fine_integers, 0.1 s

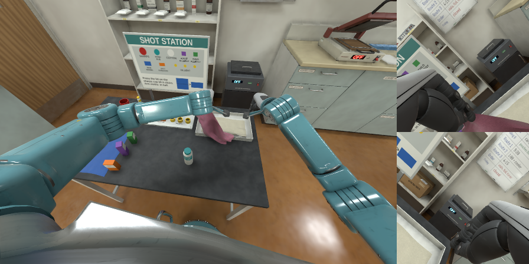R 619 -124 199, 31 2 -95, 95 8 32, 0, tips 12 45 123, 23 47 125, 4 54 126. L 602 79 200, 32 2 -95, -94 -9 -32, 0, tips 11 -49 120, 20 -39 121, 4 -58 124. Base. Camera 125 17 609, 61 14 -78, 22 -98 0
61902,-12424,19917,19677,21341,3444,0,1176,4536,12269,2254,4723,12467,389,5429,12576,60172,7851,19955,-21323,19491,-3225,0,1076,-4875,11963,2012,-3885,12105,441,-5816,12379,0,0,0

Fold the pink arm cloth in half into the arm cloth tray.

61879,-12435,19925,19683,21354,3425,0,1350,4535,12291,2275,4850,12501,418,5254,12463,60171,7852,19959,-21322,19491,-3224,0,1901,-6915,10863,1752,-2481,11262,468,-5010,12076,-3,7,0
